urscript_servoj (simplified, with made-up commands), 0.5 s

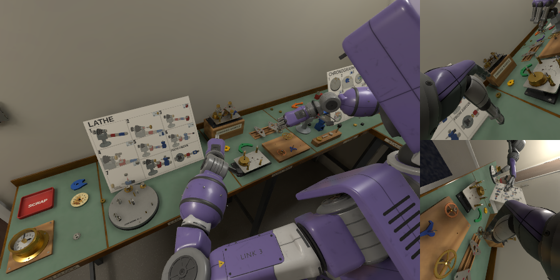R joints 107 62 -94 110 93 -29 -60, 541 -141 124, 59 7 -80, -2 100 7, 0, tips 15 38 125, 16 54 126, 6 44 72, -10 40 64. L joints 53 69 -40 120 46 -29 22, 527 205 118, 42 -19 -89, -75 48 -45, 96, tips 15 12 123, 24 -105 124, 6 -106 125, -10 -40 66. Torso joints 442. Base. Camera 31 498 713, 66 -34 -67, -46 -89 0
right: servoj([1.8636, 1.0833, -1.6329, 1.9260, 1.6150, -0.4981, -1.0401])
right: rq_move(255)
right: set_thumb([0.015, 0.038, 0.125])
right: set_index([0.016, 0.054, 0.126])
right: set_middle([0.006, 0.044, 0.072])
right: set_ring([-0.010, 0.040, 0.064])
left: servoj([0.9235, 1.2031, -0.6981, 2.0957, 0.7984, -0.5114, 0.3880])
left: rq_move(0)
left: set_thumb([0.015, 0.012, 0.123])
left: set_index([0.024, -0.105, 0.124])
left: set_middle([0.006, -0.106, 0.125])
left: set_ring([-0.010, -0.040, 0.066])
set_torso([0.442])
set_base([0.000, 0.000, 0.0000])

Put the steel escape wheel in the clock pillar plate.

right: servoj([1.8923, 1.0071, -1.6801, 2.0150, 1.3121, -0.4775, -0.6853])
right: rq_move(254)
right: set_thumb([0.015, 0.041, 0.124])
right: set_index([0.016, 0.050, 0.125])
left: servoj([0.9255, 1.2040, -0.6973, 2.0970, 0.8000, -0.5128, 0.3880])
left: set_index([0.024, -0.106, 0.124])
left: set_middle([0.005, -0.106, 0.125])
set_base([0.000, 0.000, -0.0001])
